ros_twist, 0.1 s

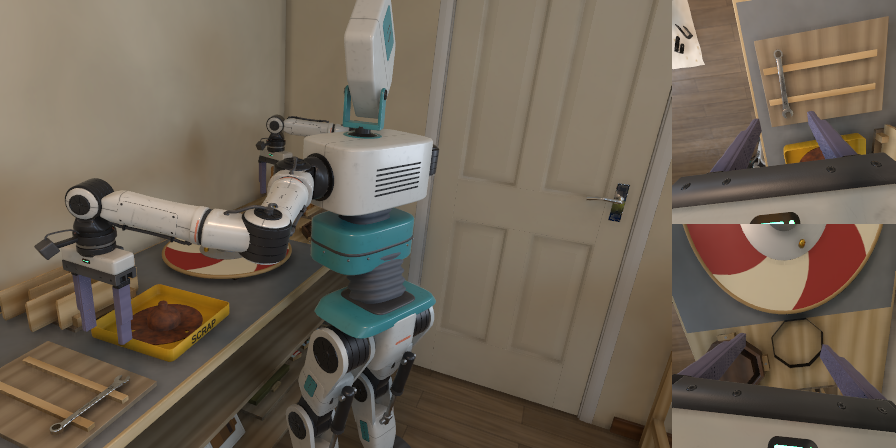R 587 -92 161, 0 0 -100, 99 12 0, 128. L 40 684 161, 0 1 -100, 91 41 1, 80. Base. Camera -810 904 684, 68 -64 -35, -67 -74 5

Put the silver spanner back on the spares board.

finished: true
